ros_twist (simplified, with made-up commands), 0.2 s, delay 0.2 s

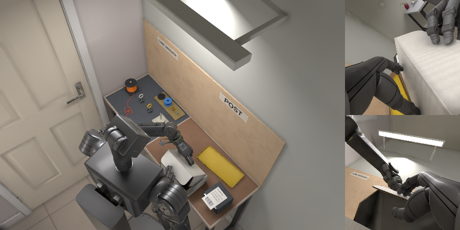R 311 -14 143, 95 30 -8, 9 -3 100, 32, tips 13 18 104, 21 59 105, 5 65 104, -9 34 52, -19 33 46. L 416 -50 148, 12 -17 -98, 29 95 -13, 81, tips 13 8 104, 20 -86 105, 5 -87 106, -9 -33 55, -18 -33 50. Base. Camera -267 -473 1644, 47 35 -81, 59 -81 -1

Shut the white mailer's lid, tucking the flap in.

right_twist: {linear: {x: 0.005, y: -0.002, z: -0.025}, angular: {x: 0.05, y: 0.26, z: -0.03}}
right_gripper: {position: 0.029}
right_thumb: {thumb_x: -0.003, thumb_y: 0.005, thumb_z: 0.003}
right_index: {index_x: 0.000, index_y: 0.000, index_z: 0.000}
right_middle: {middle_x: 0.001, middle_y: -0.018, middle_z: 0.003}
right_ring: {ring_x: 0.000, ring_y: -0.001, ring_z: 0.005}
right_little: {little_x: 0.000, little_y: 0.000, little_z: 0.000}
left_twist: {linear: {x: -0.009, y: 0.005, z: -0.005}, angular: {x: 0.00, y: -0.02, z: 0.01}}
left_gripper: {position: 0.081}
left_thumb: {thumb_x: 0.000, thumb_y: 0.000, thumb_z: 0.000}
left_index: {index_x: 0.000, index_y: 0.000, index_z: 0.000}
left_middle: {middle_x: 0.000, middle_y: 0.000, middle_z: 0.000}
left_ring: {ring_x: 0.000, ring_y: 0.000, ring_z: 0.000}
left_little: {little_x: 0.000, little_y: 0.000, little_z: 0.000}
cmd_vel: {linear: {x: 0.000, y: 0.000}, angular: {z: 0.00}}
